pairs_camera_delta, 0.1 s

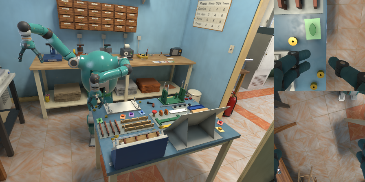R -786 -228 1174, -9 89 45, 98 0 19, 126, tips 0 -75 146, 12 74 147, -12 74 147. L -320 123 1235, -8 89 45, -95 7 -31, 31, tips 0 25 146, 12 -23 147, -12 -23 147. Base. Camera 805, 9 -89 -45

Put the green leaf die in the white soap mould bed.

R: position x=+0 y=+0 z=+0 | L: position x=+25 y=+30 z=-23 rotation rx=+0.4 ry=-4.7 rz=-2.9 grip=-1 thumb thumb_x=+0 thumb_y=+0 thumb_z=+0 index index_x=+0 index_y=+0 index_z=+0 middle middle_x=+0 middle_y=+0 middle_z=+0 | base forward=+0 left=+0 turn_left=+0.0
